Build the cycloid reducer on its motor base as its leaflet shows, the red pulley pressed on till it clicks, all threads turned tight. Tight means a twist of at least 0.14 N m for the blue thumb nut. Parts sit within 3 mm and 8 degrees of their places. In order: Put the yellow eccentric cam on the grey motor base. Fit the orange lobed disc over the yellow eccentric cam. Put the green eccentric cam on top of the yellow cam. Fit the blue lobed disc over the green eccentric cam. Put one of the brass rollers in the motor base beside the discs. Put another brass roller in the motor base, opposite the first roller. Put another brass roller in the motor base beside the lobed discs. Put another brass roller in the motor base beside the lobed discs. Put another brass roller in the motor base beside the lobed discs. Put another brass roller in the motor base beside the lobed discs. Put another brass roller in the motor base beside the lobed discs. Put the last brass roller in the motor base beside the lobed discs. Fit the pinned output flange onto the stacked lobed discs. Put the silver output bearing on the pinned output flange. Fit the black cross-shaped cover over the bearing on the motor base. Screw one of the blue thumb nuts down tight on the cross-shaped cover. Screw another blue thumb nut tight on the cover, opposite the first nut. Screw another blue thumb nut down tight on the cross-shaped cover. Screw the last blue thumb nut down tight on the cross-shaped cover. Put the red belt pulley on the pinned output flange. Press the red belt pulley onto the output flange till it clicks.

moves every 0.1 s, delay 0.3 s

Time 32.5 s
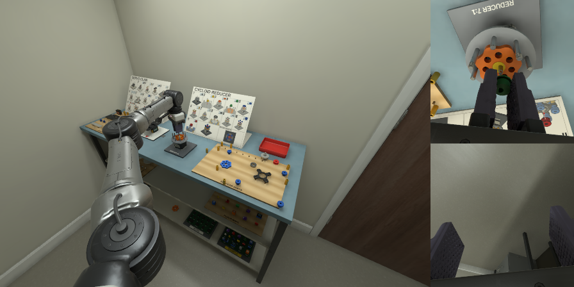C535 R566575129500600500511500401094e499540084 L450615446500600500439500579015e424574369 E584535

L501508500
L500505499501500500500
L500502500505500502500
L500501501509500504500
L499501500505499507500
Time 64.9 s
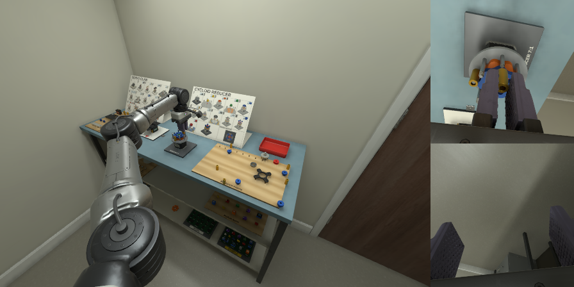C535 R566575129500600500511500401094e499539084 L458612442500600500452500412012e423575368 E584535

L500502500
hold
hold
L500505500
L500510500
L500511500
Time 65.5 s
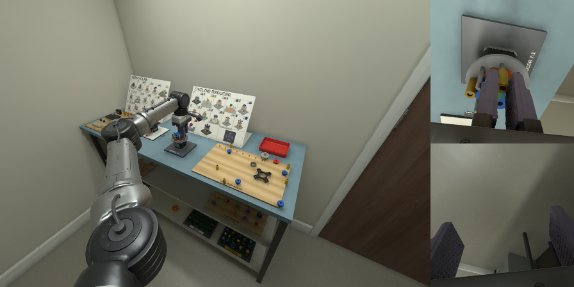C535 R566574129500600500511500401094e499539084 L458615442500600500452500412012e422576368 E584535

L500509500500500500510
L500505500500500500505
hold
hold
hold
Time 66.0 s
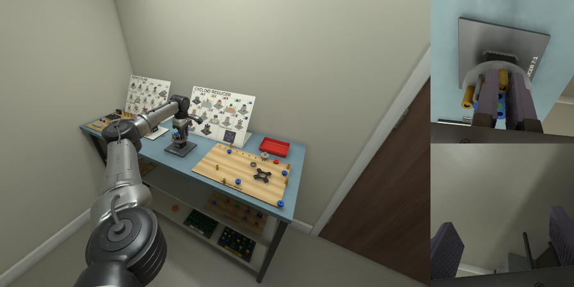C535 R566574129500600500511500401094e499539084 L458620442500600500452500412012e422577368 E584535

hold
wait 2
L500491500
L501483499500501500500
L506484495500503500500
L513490488500505500500
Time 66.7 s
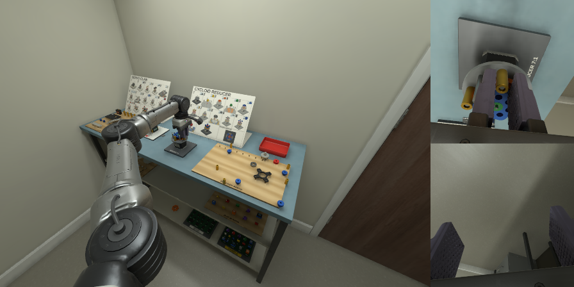C535 R566574129500600500511500401094e499539084 L458619441500600500452500412017e422577368 E584535

L524497478500510500500
L533502469500516500506
L538506464500521499500
L540509463499524499500e497505499
L540510462499526500500e501505501
